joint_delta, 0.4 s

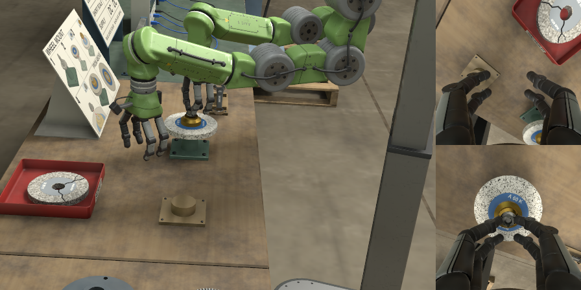R joints -41 10 64 30 133 130 -139, 465 132 133, 0 0 -100, 68 -73 0, 17, tips 18 -16 147, 18 17 147, -18 17 147, -18 -17 147. L joints 30 2 71 34 128 137 -114, 497 442 151, 0 0 -100, 85 -52 0, 61, tips 19 39 146, 18 -39 146, -18 -39 146, -18 39 146. Torso joints 822. Base. Camera -59 1766 895, 24 -86 -45, -95 -30 6

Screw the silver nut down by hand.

R497504489510494508565483t500515494i500477490m500479491r500521491 L500500500500500500500501t500500500i500500500r500500500
